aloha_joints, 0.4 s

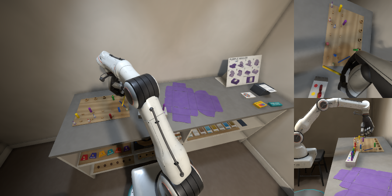R joints -20 39 63 -39 94 -63, 658 153 963, -28 -64 -72, 48 55 -68, 0, tips 24 55 154, 26 78 157, 9 64 91, -14 59 82, -31 59 74. Torso joints 448. Base. Camera 23 138 1519, 70 -17 -69, -24 -97 0
[-0.353, 0.679, 1.091, -0.684, 1.643, -1.091, 0.00, 0.024, 0.055, 0.154, 0.026, 0.078, 0.157, 0.009, 0.064, 0.091, -0.014, 0.059, 0.082, -0.031, 0.059, 0.074, 0.448, 0.000, 0.000, 0.000]

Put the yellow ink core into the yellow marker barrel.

[-0.409, 0.627, 1.185, -0.941, 1.670, -0.795, 0.00, 0.025, 0.058, 0.152, 0.027, 0.076, 0.155, 0.009, 0.063, 0.091, -0.014, 0.059, 0.082, -0.030, 0.058, 0.074, 0.448, 0.000, 0.000, 0.000]
